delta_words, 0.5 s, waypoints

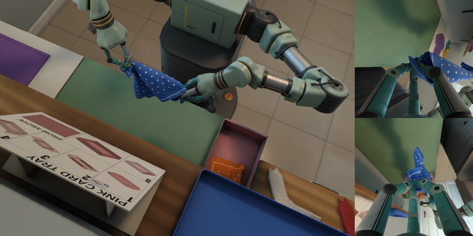R -142 834 545, 30 90 -30, 88 -15 44, 0, tips 0 -8 147, 7 5 147, -6 1 147. L 49 953 489, -74 67 -2, -56 -64 -53, 0, tips 0 6 148, 3 -7 148, -7 -4 148. Base. Camera 1191, 3 92 39, 100 -3 0

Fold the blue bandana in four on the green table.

R left 19 down 37 near 1 tipnear 9 ccw 7 tipright 6 open 34t500526482i469481473m531485473 L right 15 up 46 near 35 tipnear 18 cw 3 tipright 8 open 42t500469479i468523469m532519471 B500500500
